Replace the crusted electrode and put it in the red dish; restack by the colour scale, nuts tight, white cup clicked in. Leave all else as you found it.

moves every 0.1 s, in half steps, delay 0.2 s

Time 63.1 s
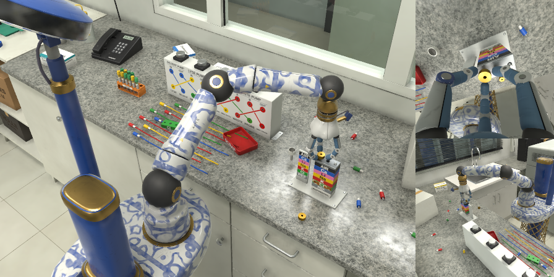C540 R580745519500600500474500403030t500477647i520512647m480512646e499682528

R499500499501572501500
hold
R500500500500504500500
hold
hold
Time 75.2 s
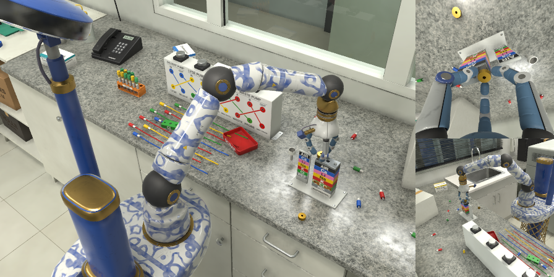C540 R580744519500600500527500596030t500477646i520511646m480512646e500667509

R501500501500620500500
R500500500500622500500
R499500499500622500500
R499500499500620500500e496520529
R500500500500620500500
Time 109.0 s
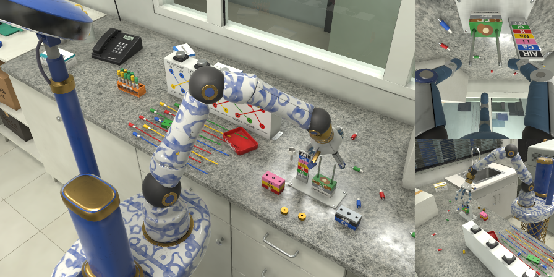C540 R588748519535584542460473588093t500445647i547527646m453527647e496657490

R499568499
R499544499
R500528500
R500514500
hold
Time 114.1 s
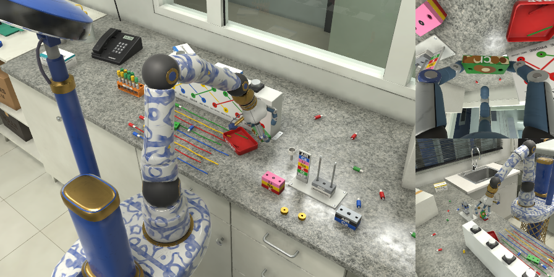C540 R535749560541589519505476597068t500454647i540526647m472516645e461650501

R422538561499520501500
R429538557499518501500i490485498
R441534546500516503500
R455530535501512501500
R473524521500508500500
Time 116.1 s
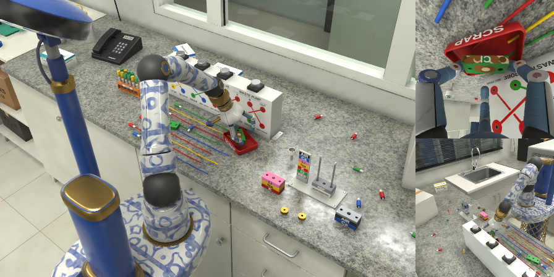C540 R523774583543590506531479593068t500454647i541525647m472516645e454668530

R501516499
R500508497
R500502500
hold
hold
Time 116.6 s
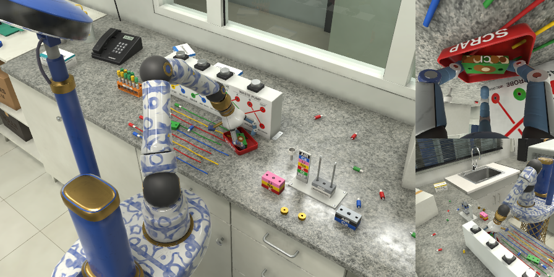C540 R523778583543590506531479593068t500454647i541525647m472516645e454670532

Rt500508499i491491498
R500496500t500503500i497496500
Rt500499500i501500500
R500494500t500499500i501500500m499501500
R499488499t500498500i502500500m498501500
R499480499t500498500i502501500m497502500
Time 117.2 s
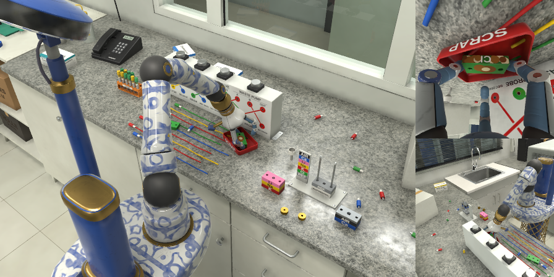C540 R523778583543590506531479593070t500452647i542526647m472516645e455670532

R501468499t500494500i505502500m493504501
R499458501499496501500t500494500i505502500m486508502
R485458505494486503500t500497500i503501500m486508502e495482479
R468466511487476505500i500499500e495486482
R437476524482464508500t500501500i498498500m495503500
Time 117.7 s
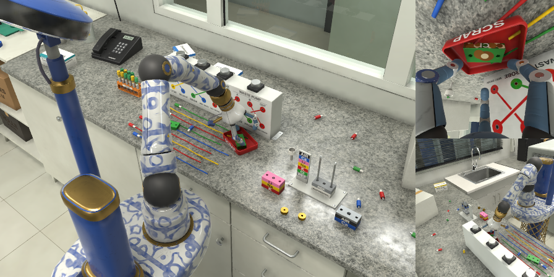C540 R522770584542590507529479593086t500446647i547528647m462522646e454665527

R415484533478452512500
R400490538477444514500
R393498540475440515500
R387504543477436517500
R389508544481434518500
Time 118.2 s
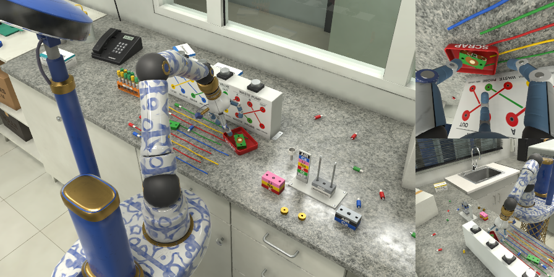C540 R502765591531595505490498599090t500446647i546527647m455526647e454664525

R389510544484434518500
R390512543485434519500
R390514543488434519500
R394516541491436519500
R404514537492442517500e493530529
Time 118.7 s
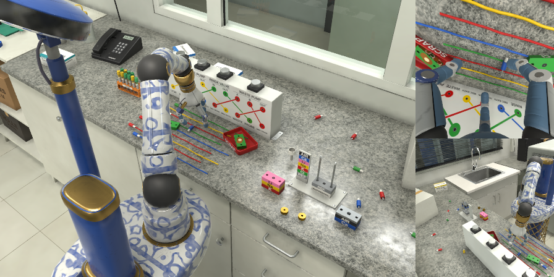C540 R472767603514599502434508575090t500446647i546527647m455527647e454668530

R421512530495452514500
R443510521499466510500
R468506511499480507500
R486502503
R496500502501498501500
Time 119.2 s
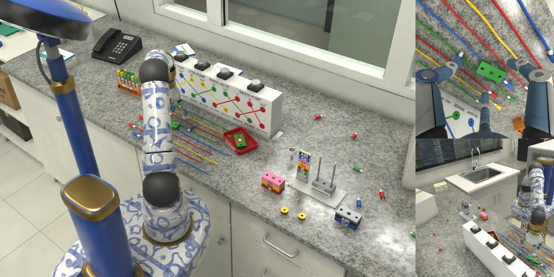C540 R450771610501600500408501539090t500446647i546527647m455527647e453675537

hold
hold
hold
R504510504t500505500i496497500m504497500
R506522508t500511500i491495500m509494500
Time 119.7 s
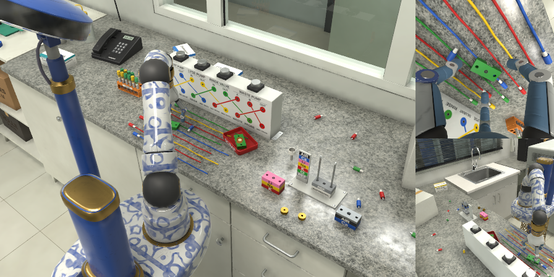C540 R449771611500600500407500537090t500446647i546527647m455527647e453675536

R506536508t500512500i490494500m510494500
R505544507500502500500t500501500i498499500m502499500
R504536504t500505499i493496499m507496499
R501526501t500504500i496498500m503498500
R500512500t500505499i495497499m505497499
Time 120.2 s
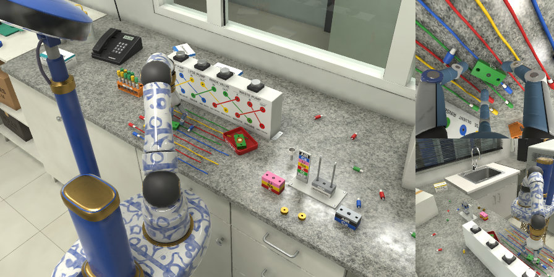C540 R450779612500600500407500538071t500456647i538522647m462522647e453680540

Rt500501500i499500500m501500500
Rt500501500
hold
Rt500502500i498499500m502499500
Rt500505500i496497500m504498500
hold
Rt500505500i496497500m504498500
Rt500505500i496498500m504498500
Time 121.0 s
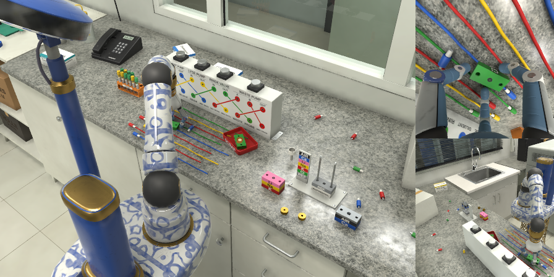C540 R450781613500600500407500538056t500464646i531518646m469518646e453680541

Rt500505500i496498500m504498500
Rt500505500i496498500m504497500
Rt500505500i496498500m503497500
Rt500505500i496498500m504497500
Rt500499500i499499500m500500501
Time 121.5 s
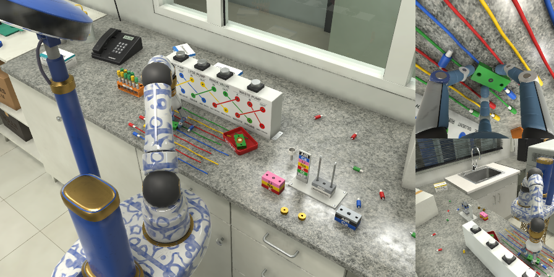C540 R450781613500600500407500538042t500472646i526515646m474515646e453680541

Rt500503498i495497498m505498498
Rt500507497i491495496m509495496
Rt500510497i487493495m513493495
R500494500t500509497
R500488500
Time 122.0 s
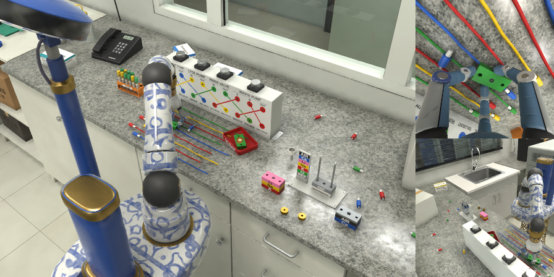C540 R450781613500600500407500538038t500474646i524513646m476514646e453680541

R501478499
R501472499
R500472500
R500478500
R500486500
